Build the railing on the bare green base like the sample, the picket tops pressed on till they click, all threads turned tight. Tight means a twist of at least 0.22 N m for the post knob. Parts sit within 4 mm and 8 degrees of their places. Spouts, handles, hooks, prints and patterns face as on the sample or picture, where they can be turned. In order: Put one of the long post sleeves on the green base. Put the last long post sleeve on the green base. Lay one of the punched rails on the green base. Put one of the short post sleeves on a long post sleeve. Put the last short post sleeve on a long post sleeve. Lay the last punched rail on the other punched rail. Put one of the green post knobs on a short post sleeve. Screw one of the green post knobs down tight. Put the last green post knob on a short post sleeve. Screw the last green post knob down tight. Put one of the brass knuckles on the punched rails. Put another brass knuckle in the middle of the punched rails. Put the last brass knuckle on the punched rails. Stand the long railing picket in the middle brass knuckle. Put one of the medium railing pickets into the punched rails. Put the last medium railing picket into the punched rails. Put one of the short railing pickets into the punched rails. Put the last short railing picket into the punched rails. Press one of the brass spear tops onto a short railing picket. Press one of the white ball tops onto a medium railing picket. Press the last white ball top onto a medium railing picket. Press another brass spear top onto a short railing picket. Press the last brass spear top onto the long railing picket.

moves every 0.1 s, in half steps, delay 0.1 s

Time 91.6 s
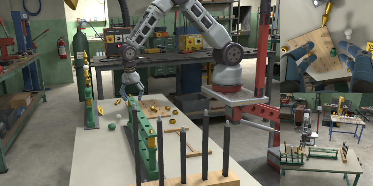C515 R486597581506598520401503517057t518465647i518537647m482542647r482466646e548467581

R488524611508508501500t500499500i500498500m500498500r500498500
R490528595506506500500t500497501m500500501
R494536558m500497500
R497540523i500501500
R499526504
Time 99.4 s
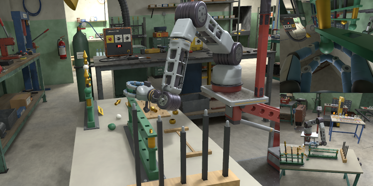C515 R484574544436491576424497435028t518479646i518523646m482504645r482495645e555494527

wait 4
Rt500514495i500479493m500480489r500520489
Rt500503499i500495499m500495498r500505498
Rt500499500i500500501m500501500r500499500
Ri500501500
Rt500499500
Rm500500499r500500499
Rt500496500i500503500m500503500r500497500
Rt500493500i500505500m500508500r500492500
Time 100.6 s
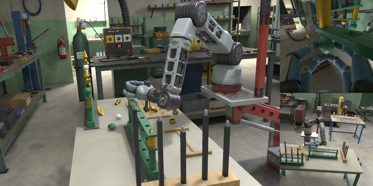C515 R484574544436491576424497435033t518477646i518526646m482507646r482492646e555494527

Ri500506500m500512501r500488501
Rt500498501i500503500m500514501r500486501
R500502500497500497500i500499500m500512501r500489501
R497502501486500488500t500502500
R497502501473498476500t500502500i500497500r500497500
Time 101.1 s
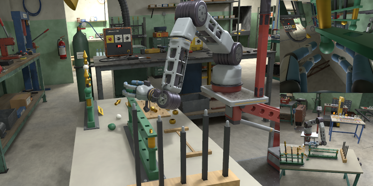C515 R484574544436494576424498435043t518471647i518530646m482522647r482477647e555493527

R499504502457494461500t500503500i500497500
R499506502449484449500t500503500i500497500
R500500504448466442500i500497500
R501498507450450441500
R503496508458444442500
